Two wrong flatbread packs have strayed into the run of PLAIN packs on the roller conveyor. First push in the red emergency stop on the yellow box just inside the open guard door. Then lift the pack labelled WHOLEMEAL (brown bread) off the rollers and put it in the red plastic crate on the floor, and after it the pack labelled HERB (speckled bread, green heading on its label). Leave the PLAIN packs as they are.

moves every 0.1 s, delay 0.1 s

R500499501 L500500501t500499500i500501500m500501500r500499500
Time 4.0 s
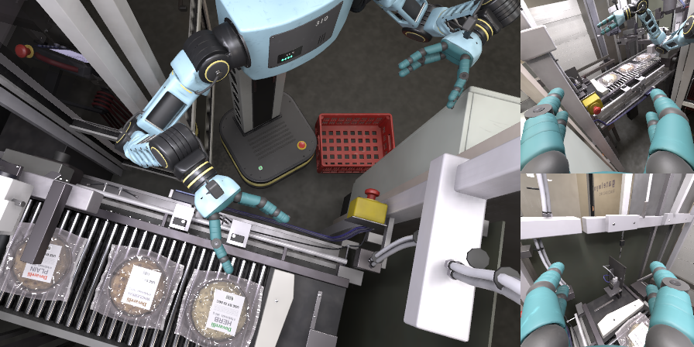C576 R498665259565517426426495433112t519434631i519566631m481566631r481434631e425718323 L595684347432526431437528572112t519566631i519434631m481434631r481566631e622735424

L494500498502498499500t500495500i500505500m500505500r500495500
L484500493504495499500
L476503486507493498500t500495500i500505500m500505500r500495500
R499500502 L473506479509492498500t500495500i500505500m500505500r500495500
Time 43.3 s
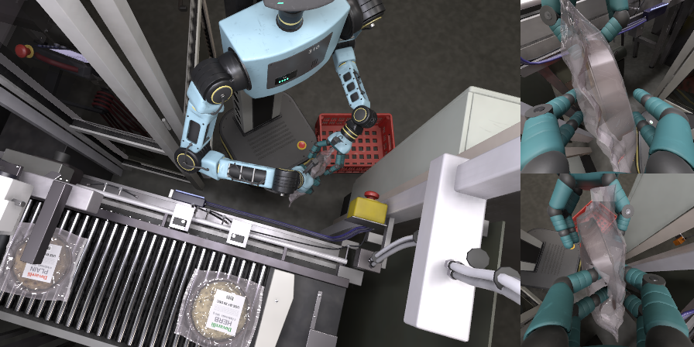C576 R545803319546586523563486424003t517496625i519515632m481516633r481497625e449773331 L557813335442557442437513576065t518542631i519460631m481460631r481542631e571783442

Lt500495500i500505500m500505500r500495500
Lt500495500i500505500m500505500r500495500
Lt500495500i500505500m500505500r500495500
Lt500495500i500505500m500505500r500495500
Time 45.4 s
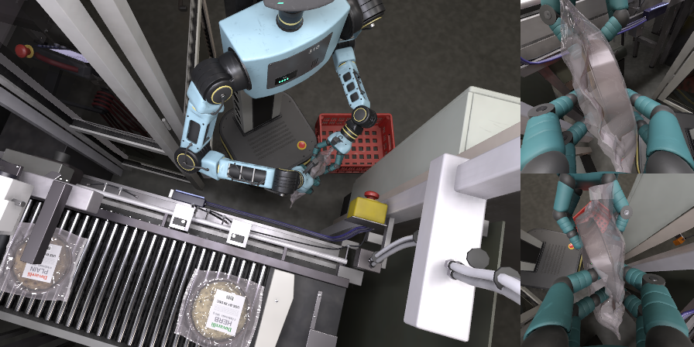C576 R545803319546586523563486424002t517496625i519514632m481515633r481497625e449773331 L557813335442557442437513576045t518526632i519465631m481480632r481539631e571783442

Lt500465482i500550476m500546466r500448477
Lt500467482i500547474m500545465r500451475
Lt500473485m500540468r500460477
Rm500452460 Lt500477488i500537476r500465480
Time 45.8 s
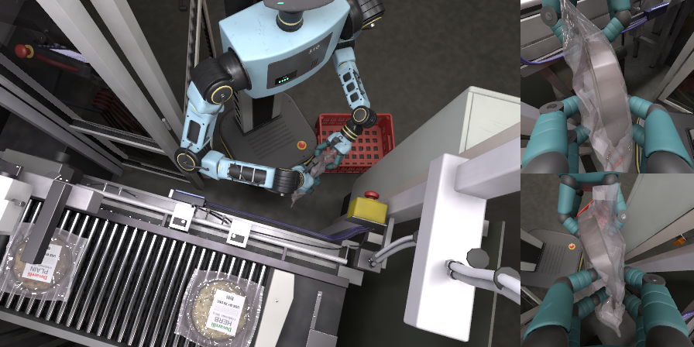C576 R545803319546586523564486424003t517495626i519514632m481516633r481497626e449773331 L557813335442557442437513576010t518509626i519482628m481493628r481517627e571783442

Li500537476m500540468
Lt500478488i500538476m500541467
Lt500477487i500538475m500541466
Lt500476486m500541465r500467480
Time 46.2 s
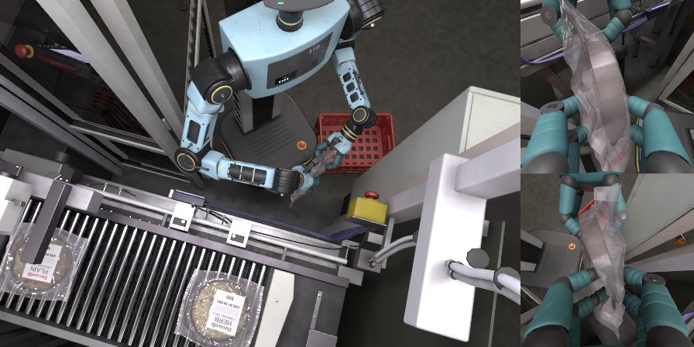C576 R545803319546586523564486424004t517494626i519514632m481516633r481497625e449773331 L557813335442557442437513576009t518508627i519483628m481492629r481515626e571783442

Li500539474
Lt500476485m500542465r500466479
hold
hold
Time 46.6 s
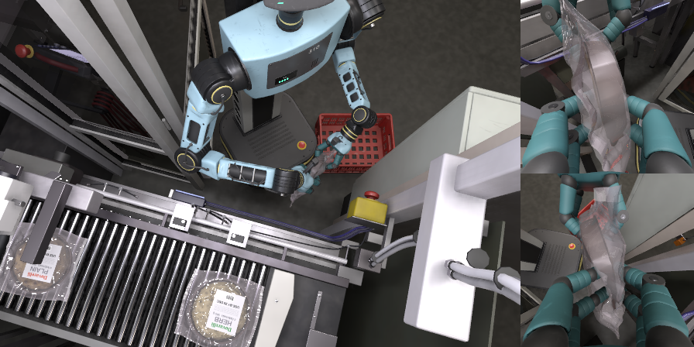C576 R545803319546586523564486424004t517494626i519514632m481516633r481497625e449773331 L557813335442557442437513576008t519508627i519483629m481493630r481515626e571783442

Lt500476485m500542464
Ri500454462m500452461r500531475
Rt501508496i500468479m500465478r500518490
Rt501479505i500504498m500502497r500483505 Lr500465479
Rt501459505i500533500m500531499r500457506
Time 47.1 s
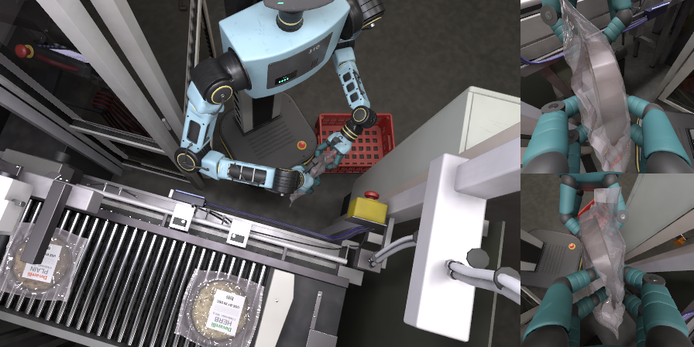C576 R545803319546586523564486424008t517491627i519515632m481517633r481495626e449773331 L557813335442557442437513576008t519508627i519483629m481493630r481516627e571783442

R500499500t502459502i500537498m500535497r500454503 L499499501
Rt502466498i500537496m500534496r500458498 Lt500475485
Rt501484497i500517497m500517497r500480497 Lt500475484
Rt500498500i500505499m500504499r500496499 Li500538473m500542463
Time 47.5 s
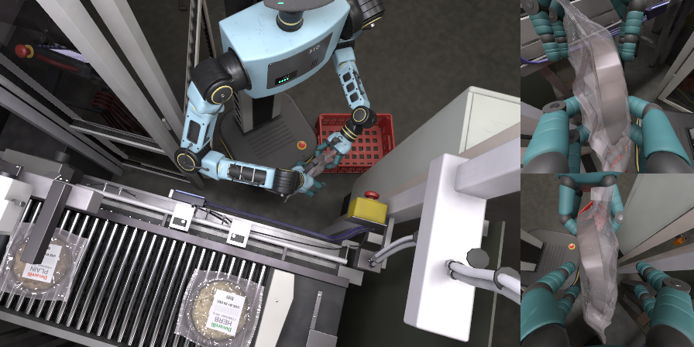C576 R545803319546586523563486424089t519446631i519551631m481551631r481448631e449773331 L557813335442557442437513576006t518507627i519485629m481493630r481514626e571783442

R499498500t500505501i500498501r500504501 L501500502
R494489498i500497501m500497501 L506510505
R488479496 L511519509500501501500
R484471493 L511518516504505501500
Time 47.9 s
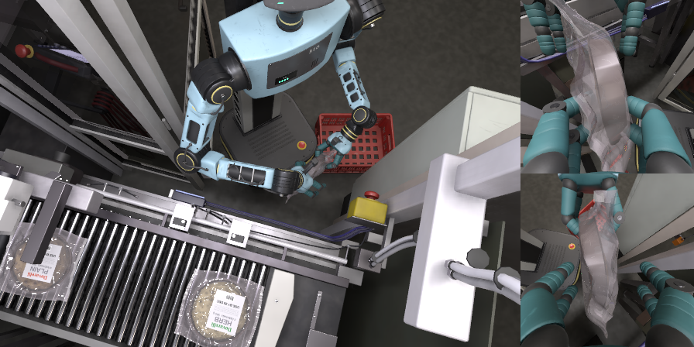C576 R544802319546585523563486424087t519448631i519551631m481552631r481448631e449773331 L557815336442557442437513576006t518507627i519485629m481493630r481513626e571783442

R483468493r500501500 L506509522509510502500m500543462
R488471497501501500500 L500495525514514502500
R495478504502501499500 L496484526517516502500
R507490515503502497500 L494476524519516502500r500467479
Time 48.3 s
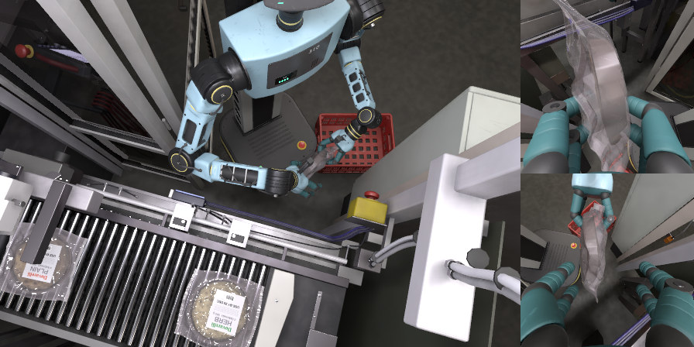C576 R539792317547585523563486423086t519449631i519551631m481551631r481449631e445770328 L559818342435561455445504584006t518507627i519484629m481493630r481513626e576783442

R516501523505503496500 L495471521520515501500
R520507526505503496500 L497470516521513499500
R517507523504502496500 L500471512522511497500e527501465
R511504515 L503475507522509493500i500539472e535497463
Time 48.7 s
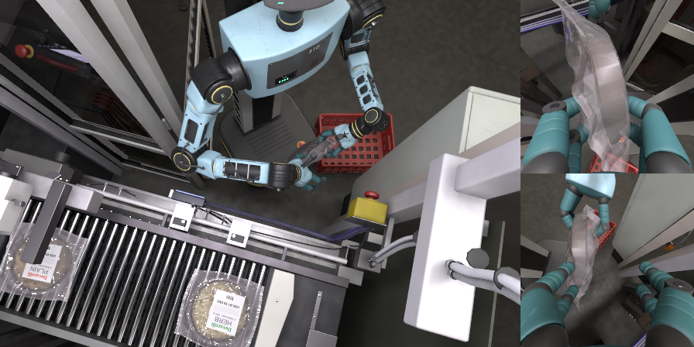C576 R544792323551582526560488421086t519449631i519551631m481551631r481450631e447772330 L557809349430569480459484590006t518507627i519484629m481493631r481513626e584783436

R505502508 L507480503522506490500e542492462
Rt499501500 L510486500520502487500e544487464
L512492498518499484500e542484467
L513497497514496481500t501476485r500466478e539482472
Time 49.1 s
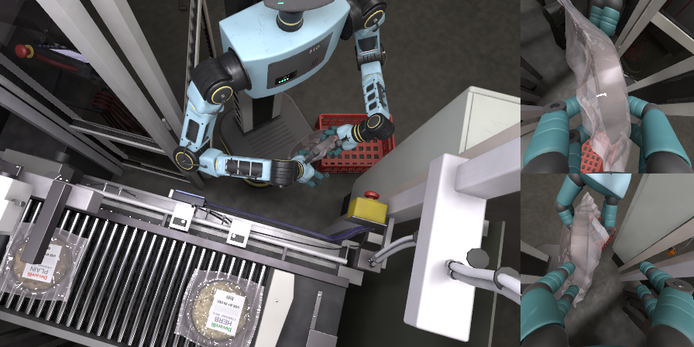C576 R546793326552581527560488421085t518449631i519551631m481551631r481449631e448773332 L560804351438579502461468586006t518506627i519484629m481493631r481513627e596781425

L515502497511494479500e536480476
L516506498508493478500e533479480
L517509500505492478500e531478483
L517510502503492477500e526481487
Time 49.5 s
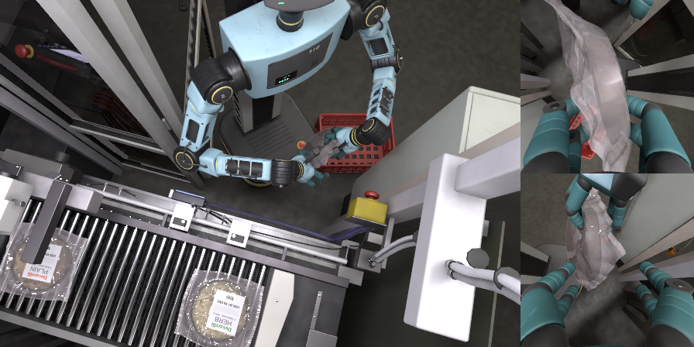C576 R546793326552581527559488421085t518450631i519551631m481551631r481449631e448773332 L565805350458590509448468579006t519506627i519484629m481493631r481513627e608775416

L518511505502493477500e517486492
L519512508500493477500e510492497
L520513511499493477500
L522513515498493477500
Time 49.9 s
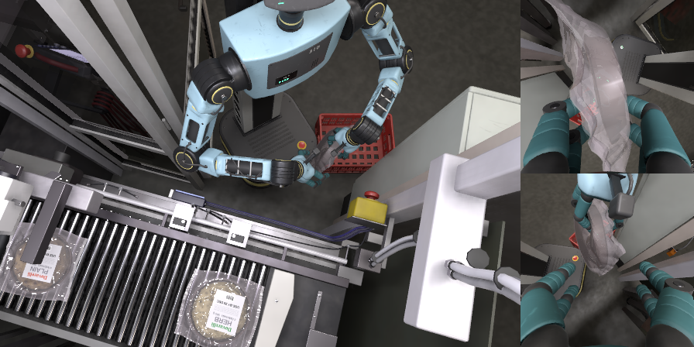C576 R546793326552581527559488421085t518450631i519551631m481551631r481449631e448773332 L571810351483598509435482573006t519506627i519484630m481493631r481513627e615770413

L524512518497493476500
L527511522496493476500
L530511526496492476500
L534510532495492477500
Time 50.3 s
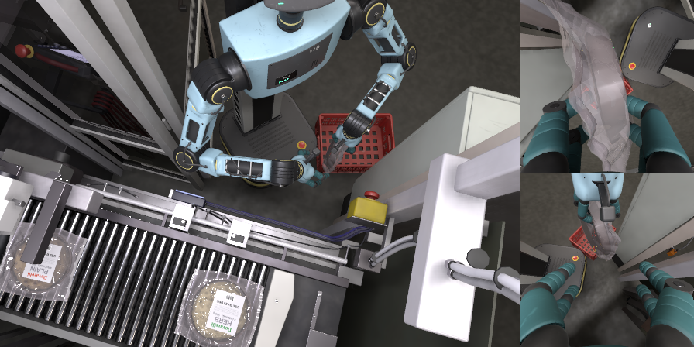C576 R546793326552581527559488421085t518450631i519551631m481551631r481449631e448773332 L580815357509599505427503568006t519506627i519484630m481493631r481513627e617769416

L539509537495491478500
L545508542494490479500
L549506545493490481500
L552505547493489484500e523462547
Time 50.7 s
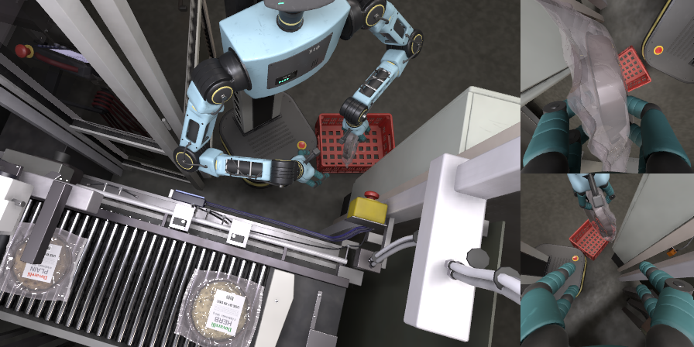C576 R546793326552581527559488421085t518450631i519551631m481551631r481449631e448773332 L594818369533594502423526559006t519505627i519484630m481493631r481513627e621765427

L554503548493488487500e524453546
L555501547493487490500
L555501546492486493500
L556499545492485495500
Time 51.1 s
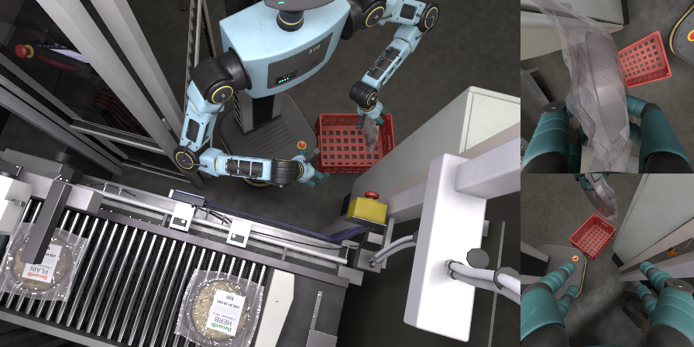C576 R546793326552581527559488421085t518450631i519551631m481551631r481449631e448773332 L612820384546589499421541545006t519505627i519484630m481494631r481513627e629752442

L556498545491484496500t500476485
L557497545491483497500i500540471
L556496544491482498500
L553496542491481499500
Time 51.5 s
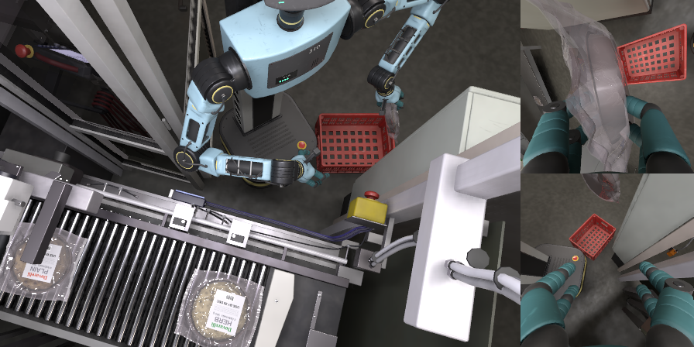C576 R546793326552581527559488421085t518450631i519551631m481551631r481449631e448773332 L631820399549587499416548526005t519505627i519483630m481494631r481513627e634729452

L548495538491482500500
L538495531492485500500
L528495524494489500500
L516496515496493500500
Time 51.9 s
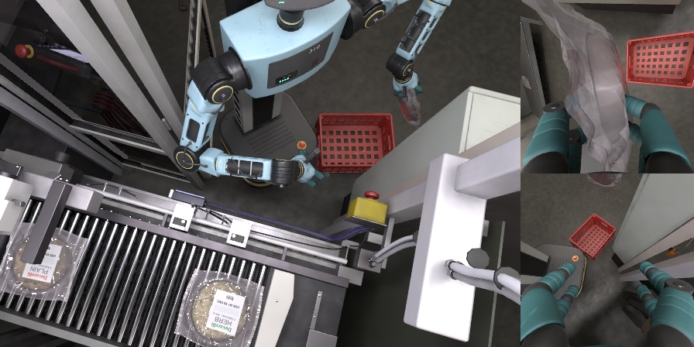C576 R546793326552581526559488421085t518450631i519551631m481551631r481449631e448773332 L647819411549587500413549504005t518505627i519483630m481494630r481514627e634711454

L507497507
L502498502
Li500540471
hold
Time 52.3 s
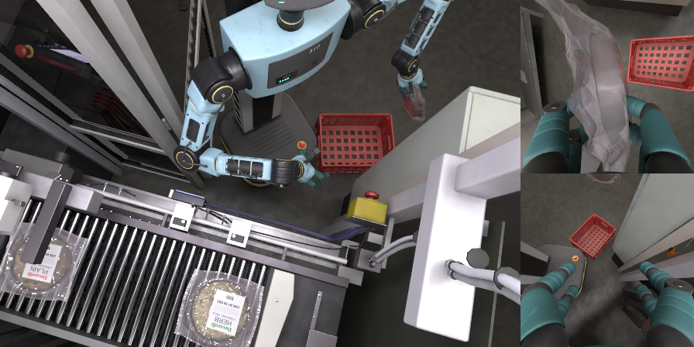C576 R546793326552581526559488421085t518450631i519551631m481551631r481449631e448773332 L650819413549587500413549499005t518505627i519484630m481494630r481514627e633707454

Lt500476484m500543462r500465477
hold
L498498500
R498500500 L497498499
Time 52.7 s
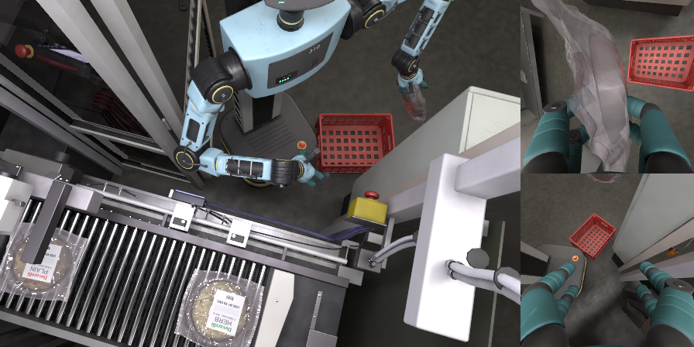C576 R546793326552581526559488421085t518450631i519551631m481551631r481449631e448773332 L650819413549587500413549499005t518506628i519484630m481494630r481514627e633707454

hold
Lt501475484i500540471r500464476
R498500500 L498498500500500499500
Lr500463475
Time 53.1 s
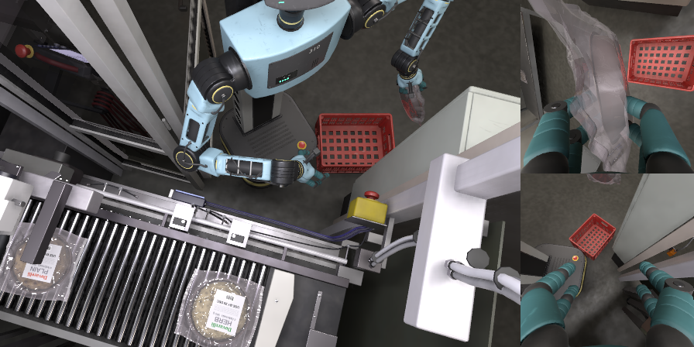C576 R546793326552581526559488421085t518450631i519551631m481551631r481449631e448773332 L650819413549587500413549499005t517505628i519484630m481495630r481515628e633707454

hold
Li500541470
Lt501475483
hold
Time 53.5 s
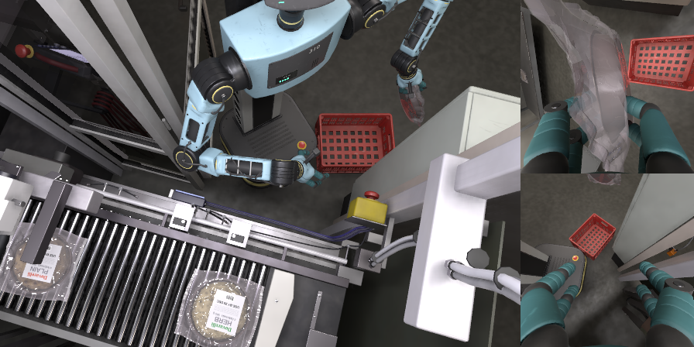C576 R546793326552581526559488421085t518450631i519551631m481551631r481449631e448773332 L650819413549587500413549500005t517505628i519484630m481495630r481515628e633708454

Lm500542462r500462474
hold
hold
hold
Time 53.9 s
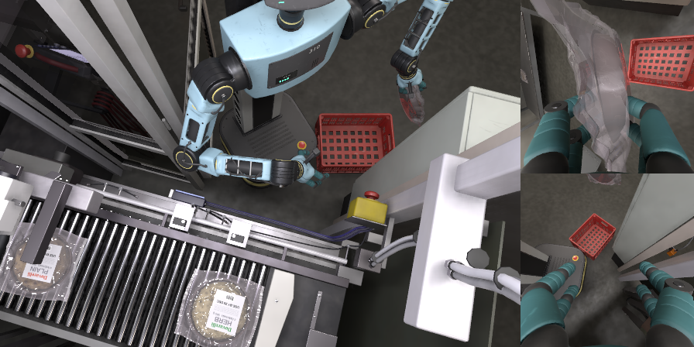C576 R546793326552581526559488421085t518450631i519551631m481551631r481449631e448773332 L650819413549587500413549500005t518505628i519485630m481496630r481516628e633708454

hold
hold
hold
hold
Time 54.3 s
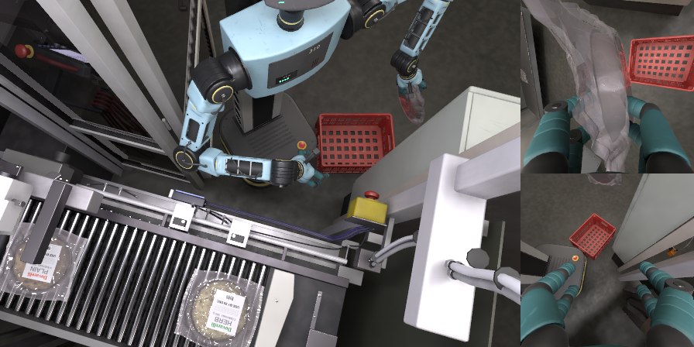C576 R546793326552581526559488421085t518450631i519551631m481551631r481449631e448773332 L650819413549587500413549499005t518505628i519484630m481496630r481516629e633708454

hold
hold
R499501501 L499500500
R499504501e501505501 L499502500e499504502
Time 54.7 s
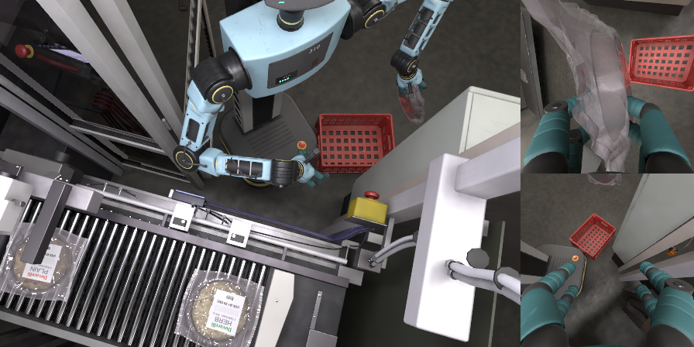C576 R546793326552581526559488421085t518450631i519551631m481551631r481449631e448773332 L650819413549587500413549500005t518505628i519484630m481496630r481516629e633708454

R499508501e501510501 L499506500e499508502
R498512500e501515500 L499511500e499512501
R498516500e501518500 L498516500e500516500
R498521500e500522500 L498520500e500521500
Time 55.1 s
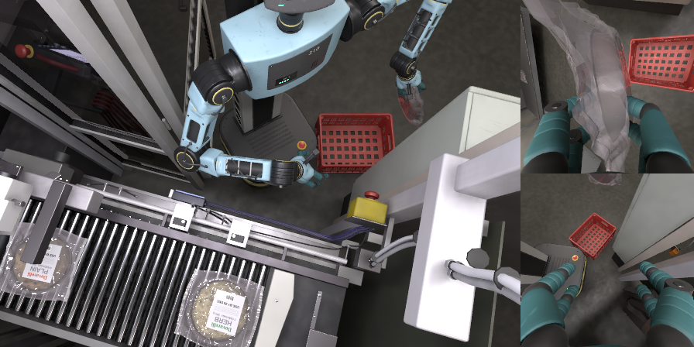C576 R546796326552581526559488421085t518450631i519551631m481551631r481449631e448775333 L650822413549587500413549500005t518505628i519484630m481496630r481516629e633710455

R499526500e500525500 L498524500e500525500
R499530500e500527500 L499528501e500529500
R499533500e499528501 L499532501e500532500
R499531500e500528501 L499529500e500530500
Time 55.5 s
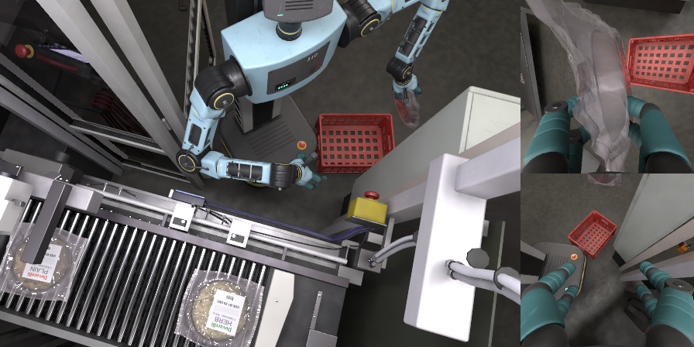C576 R546804326552581526559488421085t518450631i519551631m481551631r481449631e448783333 L650831413549587500413549499005t518505628i519484630m481496630r481516629e633718455

R499530501e500528501 L499528500e500529500
R498527501e500528500 L499525500e500527500
R498529501e500528500 L498527500e500528500
R498527500e500528500 L498526500e500527500
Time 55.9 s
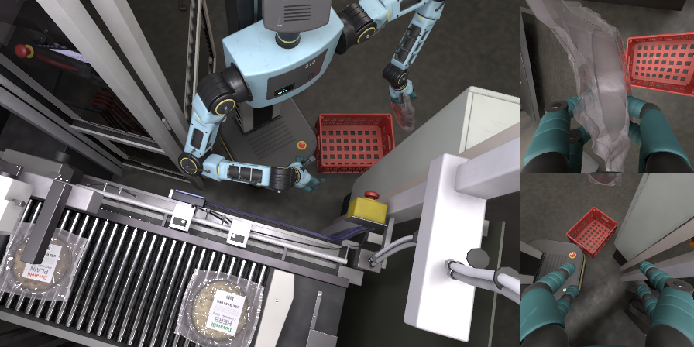C576 R546814326552581526559487421085t518450631i519551631m481551631r481449631e448792333 L650840413549587500413549500004t517505628i519485630m481496630r481516629e633729455

R499527500e501528500 L499526500e500527500
R499527500e501528500 L499526500e500527501
R499527500e501528500 L499525500e500526501
R499528500e500528500 L499526500e500527500
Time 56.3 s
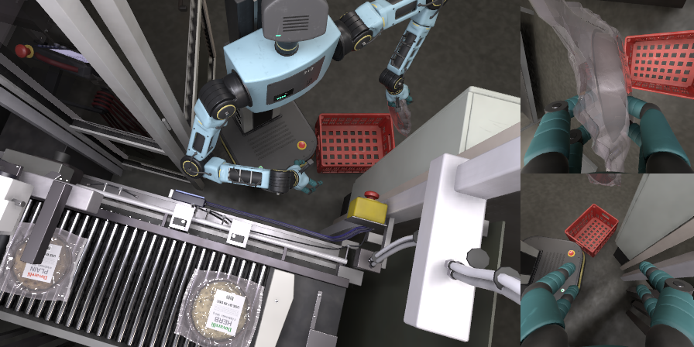C576 R546824326552581526559488421085t518450631i519551631m481551631r481449631e448802333 L650850413549587500413549500004t517505628i519485630m481496630r481516629e633738455

R499527501e500528499 L499525500e500526500
R499528501e500528500 L499527500e500528500
R499527501e500528500 L499526500e500527500
R499527500e501527500 L499525500e500526500
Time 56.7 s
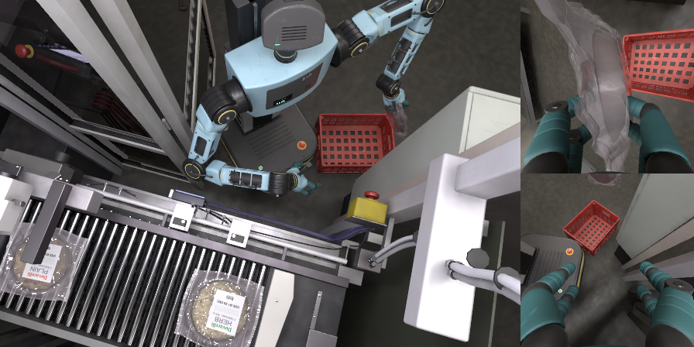C576 R546833326552581526559488421085t518450631i519551631m481551631r481449631e448811333 L650859413549587500413549500004t517505628i519485630m481496630r481516629e633747455

R499526500e500527500 L499524501e500525500
R499525500e500527499 L499524501e500525501
R499527500e500527500 L499526500e500527501
R499527500e500527500 L499526500e500527500
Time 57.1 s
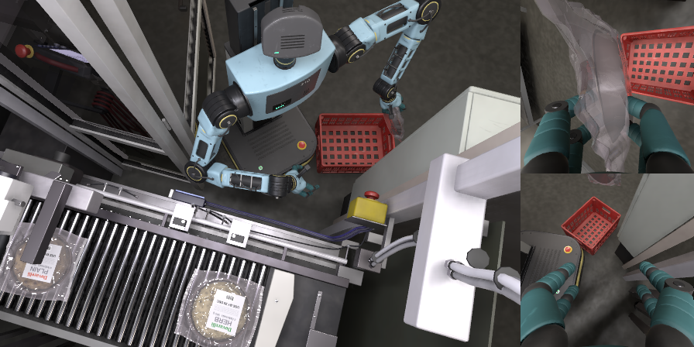C576 R546842326552581526559488421085t518450631i519551631m481551631r481449631e448820333 L650868413549587500413549499004t517506628i519485630m481496630r481516629e633756455

R499527500e500527500 L499525500e500526500
R499525500e500527500 L499524500e500525500
R499526500e500527500 L499525500e500526500
R499526500e500527500 L499524500e500526500
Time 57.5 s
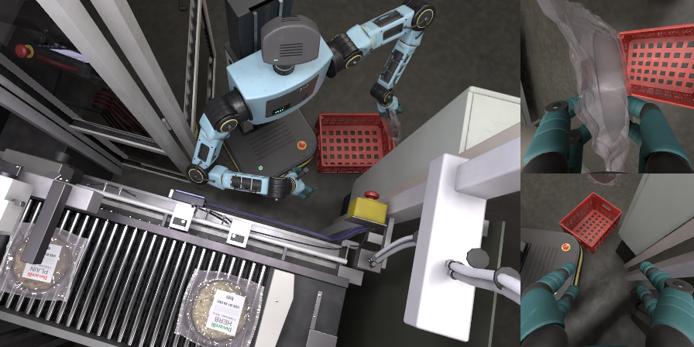C576 R546851326552581526559488421085t518450631i519551631m481551631r481449631e448829333 L650877413549587500413549500004t517506628i519485630m481496630r481516629e633765455

R499527501e500527500 L499525500e500526500
R499527501e500527500 L499525500e500526500
R499526501e500527499 L499524500e500525500
R499527500e500528500 L499526500e500527500
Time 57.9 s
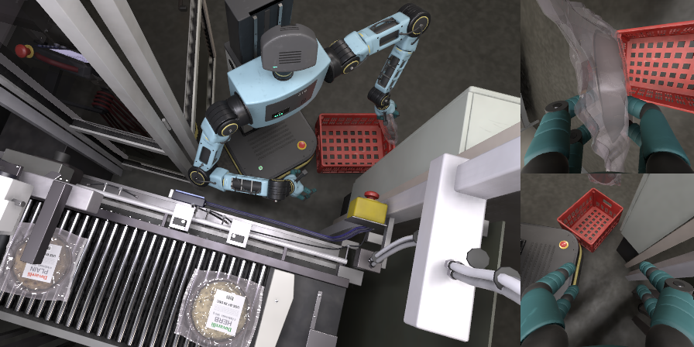C576 R546860326552581526559488421085t518450631i519551631m481551631r481449631e448837333 L650885413550587500413550500004t517506628i519485630m481496630r481516629e633774455

R499527500e500528500 L499526500e500527500
R499527500e501528500 L499526500e500527501
R499527500e500528500 L499526501e500527501
R499527500e500528500 L499526500e500527501
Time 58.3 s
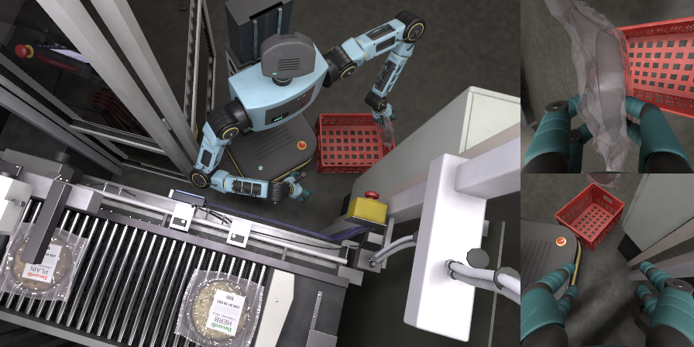C576 R546869326552581526559488421085t518450631i519551631m481551631r481449631e448846333 L650895413549587500413549500004t517505628i519485630m481496630r481516629e633783455

R499528500e500528500 L499526500e500527500
R499528500e500528500 L499526500r500461473e500527500
R499526500e501528499 L499524500e500525500
R499523500e501528498 L499522500e499522500
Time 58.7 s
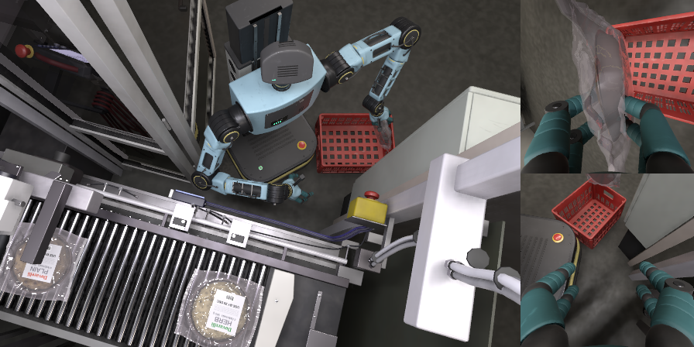C576 R546878326552581526559488421085t518450631i519551631m481551631r481449631e448856333 L650904413550587500413550500003t517505627i519485630m481496630r481517629e633792455

R499518500e502525498 L499517500e499518500
R499514500e501519498 L499513500e499514500
R500509500e501512499 L499508500
hold
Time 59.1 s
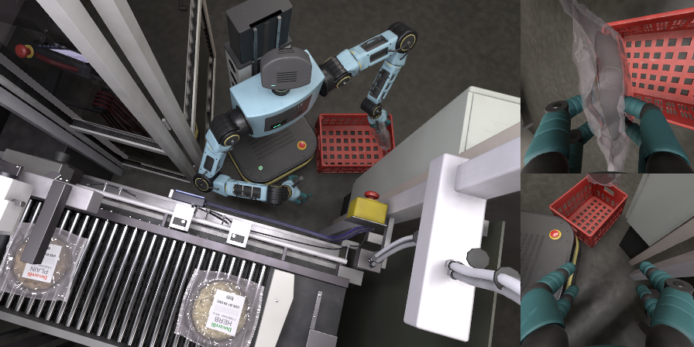C576 R546884326552581526559488421085t518450631i519551631m481551631r481449631e448864333 L649910413549587500413549500003t517505627i519485630m481496630r481515629e633799455

hold
hold
R499501501
hold
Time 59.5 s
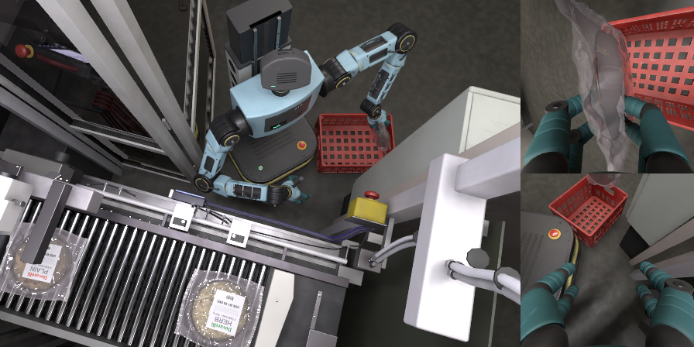C576 R546885326552581526559488421085t518450631i519551631m481551631r481449631e448865332 L649911413550587500413550499003t517505627i519485630m481496630r481516629e633800455

hold
hold
hold
hold
